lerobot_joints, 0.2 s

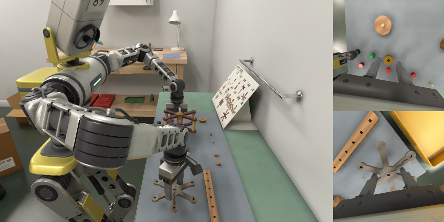R joints 104 45 -125 114 -91 63 -83, 390 -194 844, 0 0 -100, -51 -86 0, 62. L joints 97 62 -123 106 85 -64 -46, 401 312 811, 0 0 -100, 100 0 0, 44. Torso joints 389. Base. Camera 383 -717 1386, -3 90 -44, 100 3 0
{"right_j1.pos": 103.7, "right_j2.pos": 44.7, "right_j3.pos": -125.3, "right_j4.pos": 113.9, "right_j5.pos": -91.2, "right_j6.pos": 62.9, "right_j7.pos": -83.1, "right_grip.pos": 57, "left_j1.pos": 96.6, "left_j2.pos": 62.3, "left_j3.pos": -122.5, "left_j4.pos": 106.5, "left_j5.pos": 85.1, "left_j6.pos": -63.6, "left_j7.pos": -45.7, "left_grip.pos": 40, "t1.pos": 389.3, "forward.pos": 0.0, "left.pos": 0.0, "turn_left.pos": 0.0}

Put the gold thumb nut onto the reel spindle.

{"right_j1.pos": 103.7, "right_j2.pos": 44.7, "right_j3.pos": -125.3, "right_j4.pos": 113.9, "right_j5.pos": -91.2, "right_j6.pos": 63.0, "right_j7.pos": -83.1, "right_grip.pos": 53, "left_j1.pos": 94.3, "left_j2.pos": 61.1, "left_j3.pos": -122.8, "left_j4.pos": 105.1, "left_j5.pos": 84.1, "left_j6.pos": -61.5, "left_j7.pos": -45.2, "left_grip.pos": 40, "t1.pos": 389.3, "forward.pos": 0.0, "left.pos": 0.0, "turn_left.pos": 0.0}
